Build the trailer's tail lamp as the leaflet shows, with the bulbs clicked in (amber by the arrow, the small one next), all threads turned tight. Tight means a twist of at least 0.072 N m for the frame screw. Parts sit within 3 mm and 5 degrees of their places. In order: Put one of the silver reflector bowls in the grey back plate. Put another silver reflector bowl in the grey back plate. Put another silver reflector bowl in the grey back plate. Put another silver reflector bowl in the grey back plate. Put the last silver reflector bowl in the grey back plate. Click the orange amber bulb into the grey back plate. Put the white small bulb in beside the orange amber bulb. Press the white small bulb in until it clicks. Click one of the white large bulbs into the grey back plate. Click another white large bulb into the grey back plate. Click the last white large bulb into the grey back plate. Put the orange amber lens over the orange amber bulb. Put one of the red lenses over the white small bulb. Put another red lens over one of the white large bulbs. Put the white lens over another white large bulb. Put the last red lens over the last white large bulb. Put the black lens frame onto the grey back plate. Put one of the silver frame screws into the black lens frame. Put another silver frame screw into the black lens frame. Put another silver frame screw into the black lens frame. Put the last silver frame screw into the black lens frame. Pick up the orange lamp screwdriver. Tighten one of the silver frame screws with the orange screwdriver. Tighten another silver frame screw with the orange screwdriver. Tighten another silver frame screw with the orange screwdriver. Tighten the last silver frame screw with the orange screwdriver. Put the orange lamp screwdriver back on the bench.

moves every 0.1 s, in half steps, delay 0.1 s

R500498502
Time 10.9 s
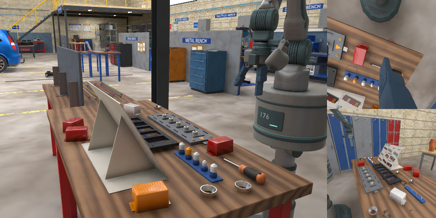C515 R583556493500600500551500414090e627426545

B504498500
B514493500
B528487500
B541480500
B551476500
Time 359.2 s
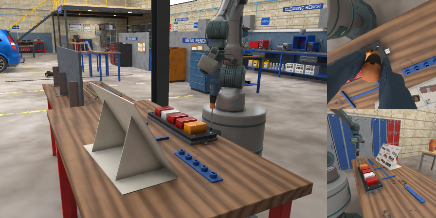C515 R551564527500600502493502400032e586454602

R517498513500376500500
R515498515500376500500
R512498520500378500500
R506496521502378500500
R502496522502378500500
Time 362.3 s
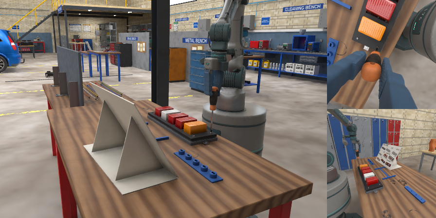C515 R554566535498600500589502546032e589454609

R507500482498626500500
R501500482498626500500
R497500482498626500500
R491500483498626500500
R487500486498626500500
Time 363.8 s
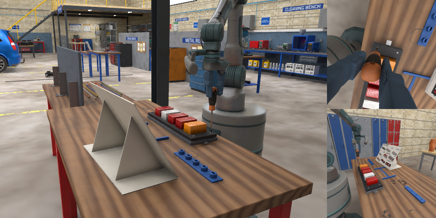C515 R546566529502600499405502469032e585454601

R499498515502572500500
R499494506502540500500
R500488502502512500500
R502484500500486500500
R501486496500464500500
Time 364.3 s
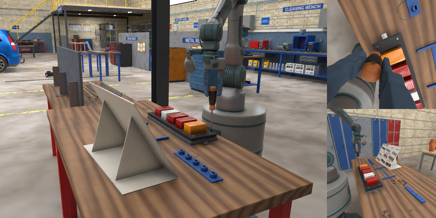C515 R545565532502600500403502522032e586454603

R504490491500430500500
R508496486500398500500
R511498486500382500500
R514498487500378500500
R517498491500378500500
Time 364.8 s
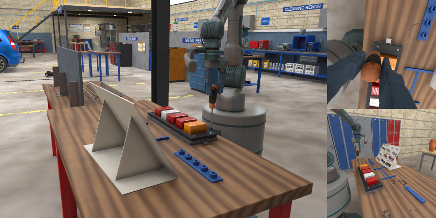C515 R547564529502600501409502459032e585454602

R519498494498378500500
R520496500498378498500
R521496504500376498500
R520496508500376500500
R518498511500378500500
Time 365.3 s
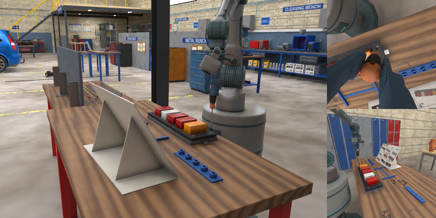C515 R551564527501600501493501400032e586454602

R517498515500378500500
R514498518502376500500
R508496521502376500500
R504496522500378500500
R500498522500378500500
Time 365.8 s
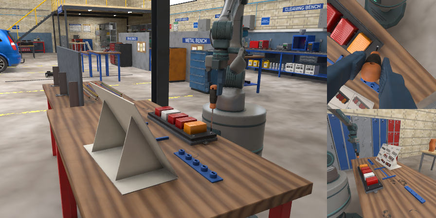C515 R555564531499600501590501457032e588454607

R496498523500376502500
R492498520502376502500
R489496518502378502500
R487496515502378500500
R484498511500380500500
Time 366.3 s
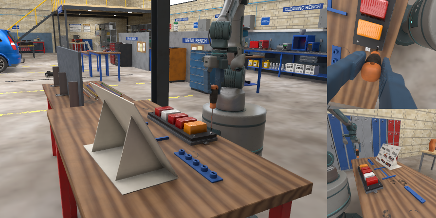C515 R553564535499600500581501559032e589454611

R485498507500392502500
R489498504500412502500
R493496503500440502500
R494498501500464500500
R498498500500482500500
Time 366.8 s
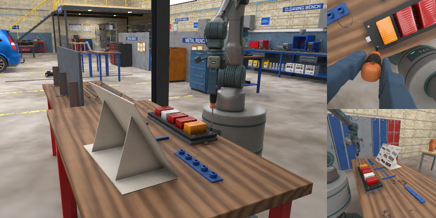C515 R550564536499600499520501598032e589454610

hold
hold
hold
R501500504498500500500
R500504502
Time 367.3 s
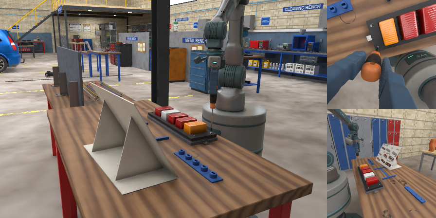C515 R549564536500600499512501599032e589454610

R501508504
R501508504500504500500
R505506505500522500500
R509502504500548500500
R517500503498582500500
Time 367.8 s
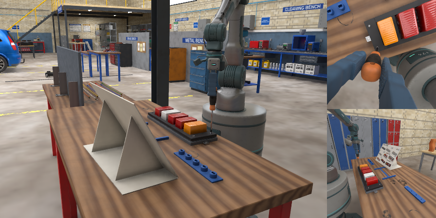C515 R550566537499600499528501596032e589454609

R520500498498610500500
R521500492500622500500
R518500488500626498500
R513500485498626498500
R509500484496626499500
